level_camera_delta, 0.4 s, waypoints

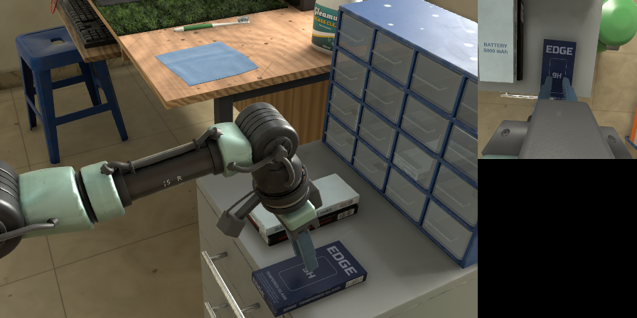R 99 538 496, 28 95 14, 43 0 -90, 21. Camera 601, 0 59 81, 100 0 0

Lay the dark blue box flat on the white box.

R498501499500500500559
